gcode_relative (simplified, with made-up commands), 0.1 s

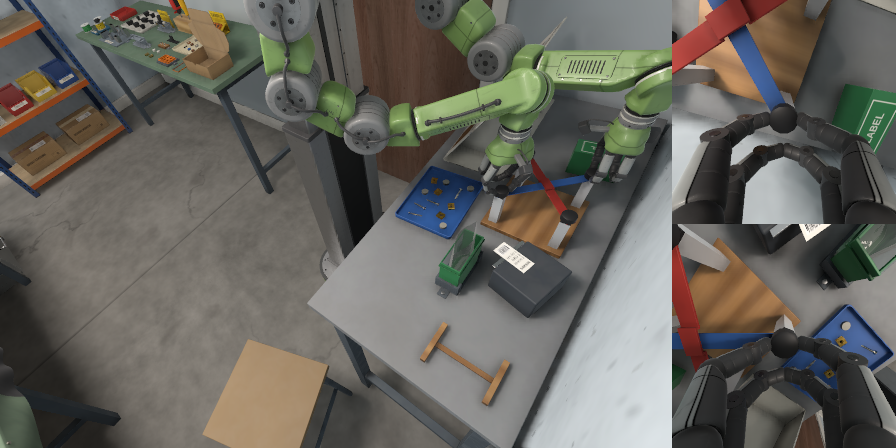R 415 38 132, 0 -1 -100, -67 -74 1, 23, tips 18 -19 145, 18 21 145, -18 4 140, -18 -5 140. L 590 187 132, -1 0 -100, -31 95 0, 23, tips 19 19 145, 18 -21 145, -18 -5 140, -18 4 140. Base. Camera 601 -597 817, -51 36 -78, 74 65 -18

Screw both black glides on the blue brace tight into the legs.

T1 G91 G1 X3.6 Y1.7 Z-0.1 A0.1 B-0.2 C-12.3 S8.5
T2 G91 G1 X-0.4 Y-4.0 Z0.4 A-0.1 B0.0 C-12.4 S8.9
